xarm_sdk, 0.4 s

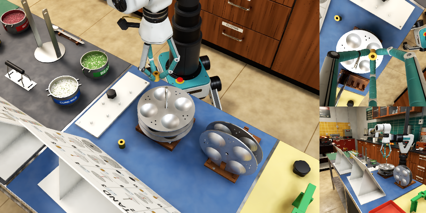R 586 -315 183, -1 0 -100, -59 81 0, 15, tips 0 -13 199, 12 7 199, -12 7 199. Base. Camera 1222 -485 879, -59 17 -79, 28 96 0
arm.set_servo_cartesian([586.3, -314.6, 182.5, 179.8, -0.3, -143.7])
arm.set_gripper_position(71)
arm.move_thumb(0.0, -13.3, 198.9)
arm.move_index(11.6, 7.3, 198.8)
arm.move_middle(-12.2, 7.3, 199.0)
base.move(0.0, 0.0, 0.0)

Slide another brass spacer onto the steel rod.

arm.set_servo_cartesian([641.2, -300.6, 248.4, 180.2, 0.0, -140.9])
arm.set_gripper_position(0)
arm.move_thumb(0.0, -6.4, 196.6)
arm.move_index(3.0, 1.8, 195.7)
arm.move_middle(-3.3, 1.7, 195.6)
base.move(0.1, -0.1, 0.0)
